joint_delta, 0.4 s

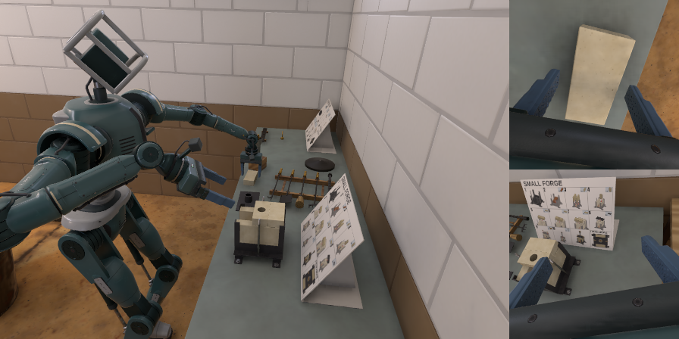R joints 78 83 -62 129 -109 52 32, 486 -273 415, 79 30 -54, 36 -93 0, 110. L joints 59 61 -83 50 -89 65 -106, 458 567 41, 0 0 -100, -100 8 0, 81. Torso joints 424. Base. Camera 631 -977 826, -9 89 -44, 99 11 2

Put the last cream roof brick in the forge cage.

L499499500497501499499497
